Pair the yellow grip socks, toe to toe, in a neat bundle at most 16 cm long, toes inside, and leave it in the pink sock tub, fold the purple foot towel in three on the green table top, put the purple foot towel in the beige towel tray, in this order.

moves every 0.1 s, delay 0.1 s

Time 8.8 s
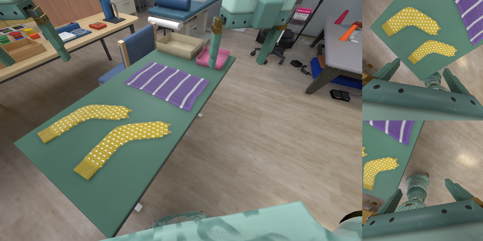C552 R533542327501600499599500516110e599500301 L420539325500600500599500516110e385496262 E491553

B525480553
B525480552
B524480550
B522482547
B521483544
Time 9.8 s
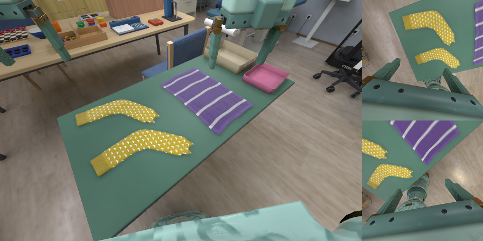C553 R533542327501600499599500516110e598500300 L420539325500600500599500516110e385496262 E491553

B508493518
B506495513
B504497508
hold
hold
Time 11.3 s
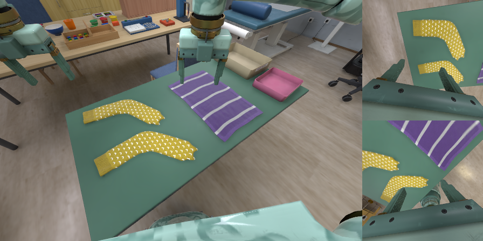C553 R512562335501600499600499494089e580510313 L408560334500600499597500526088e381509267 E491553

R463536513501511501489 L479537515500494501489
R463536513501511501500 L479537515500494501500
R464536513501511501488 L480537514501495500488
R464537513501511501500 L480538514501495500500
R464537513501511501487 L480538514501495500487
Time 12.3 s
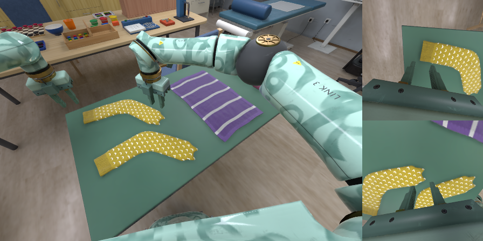C553 R474601348500600499589499455037e537536316 L387601350500600500590500543036e387533279 E491553

L499503501
hold
hold
hold
hold
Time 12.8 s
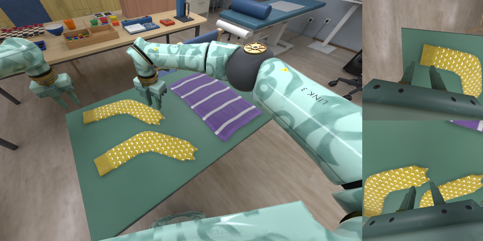C553 R472602349500600500589500454037e536536316 L386603351500600500590499544036e387534279 E491553

L500498499
R500499500
hold
L500499500
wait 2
R500509499500501500500 L502509500
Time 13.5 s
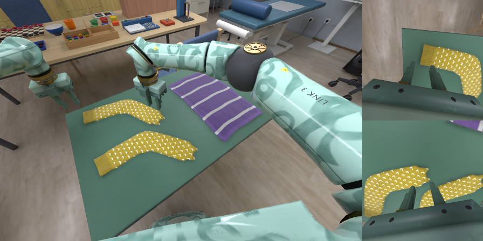C553 R472602349500600500589500454037e536536316 L385602351500600500590499544036e387533279 E491553

R500520500 L502520501
R501530501500502500500 L503530501
R501535501 L503535502e509516507
R500534500500502500500 L503534502500500501500
R500531500 L502530501
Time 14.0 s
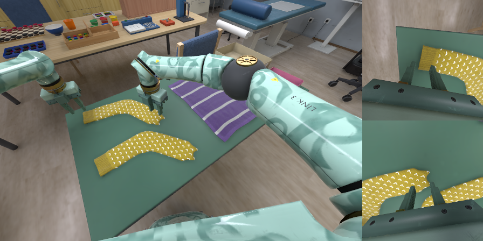C553 R473614349500600500587500452037e534543314 L387614351501600500590499544036e390539281 E491553

R500523500501501500500 L501523500
R501515500 L500516500
R500507499 L501507500
hold
L500500499
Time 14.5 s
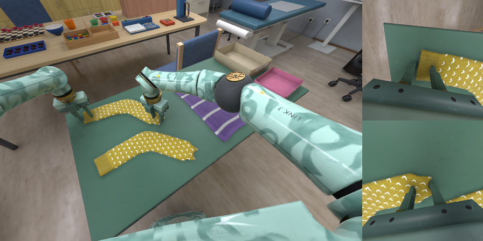C552 R472625349500600500587500450037e531550312 L387625352500600500590500544036e393546283 E491553

hold
hold
R500503500 L500503500
R500505500 L500505500
R501505500 L500505499
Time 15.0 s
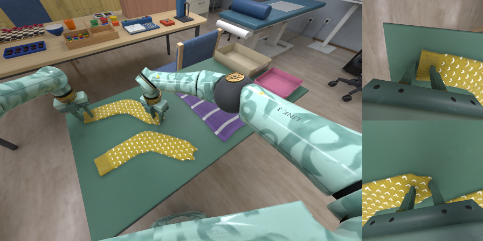C552 R472625350500600501587500450037e531550312 L387625352500600500590500545036e393546284 E491553

hold
hold
R499503500499500500493 L500504500499500500495
R499502501499500499490 L501502500499500500487
R498502501500500499490 L502502501
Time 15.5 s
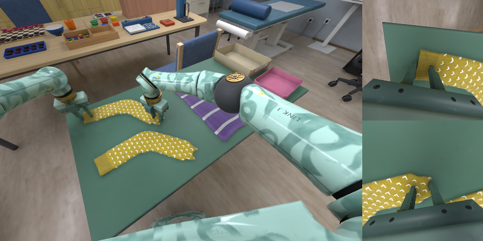C552 R472625350499600500587501450027e531550313 L388625352501600501589499545023e394546284 E491553

R497502501500500499490 L502502501500500501490
R497502501 L504502501500500501490
R497502502500500500492 L504502501500500501495
R497502502500500500500 L504502502
R497502502500500500495 L504502502499500500495
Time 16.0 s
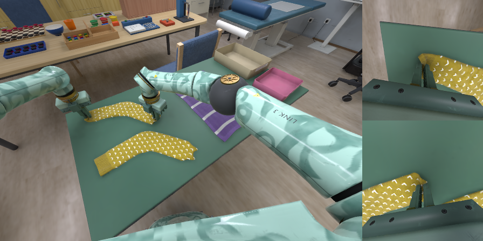C552 R470625351500600500587500450007e528550311 L389625353500600501589500545007e394546284 E491553

R497502502 L504502502
R497502502 L504502502
hold
hold
hold
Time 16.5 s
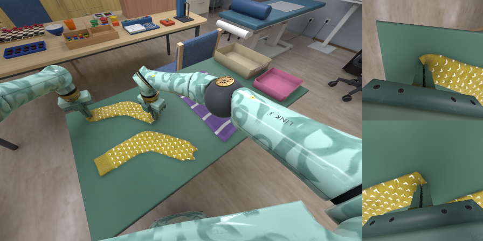C552 R469625352500600500587500450003e525551310 L390625354500600500589500545002e396546285 E491553

R503492498 L504493496
R507481496 L507482492
R511470493e527484515 L510470488
R514463490 L512463485
R516461489499499500500 L514462482e481472483
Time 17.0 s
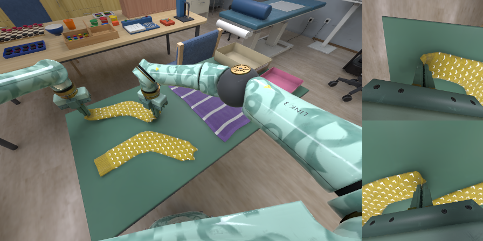C553 R472616349500600501587501450003e533546313 L394616350500600500589500545002e390541281 E491553

R519464488499498499500 L517464479499499499500e483471482
R524470485499496499500 L523470473499497499500
R530478481499494500500 L528477467499495500500
R534488479499493500500 L531487463499494500500
R537495478499491499500 L533495460499493499500
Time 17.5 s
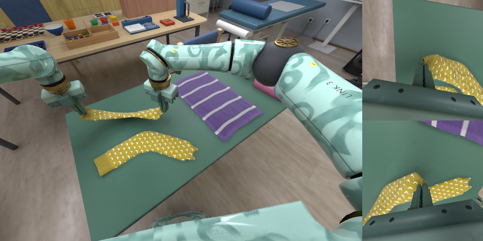C552 R485601342499600501590501456003e551535319 L405601336499600501587500549002e380527271 E491553

R537499478499491499500 L533500460499492499500
R535500478499491499500 L532500462499492500500
R529501481499492499500 L528500469499494500500
R522501486500494499500 L521500476500496500500
R512501493 L511500486500497499500
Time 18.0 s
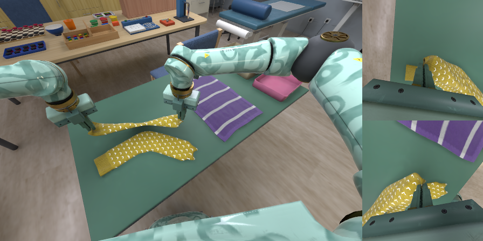C552 R502600331500600500595501470003e571533319 L421600318500600500581500559002e376523265 E491553

R504500498
L500500499499500500500
hold
R500499499500499500500
R500499499
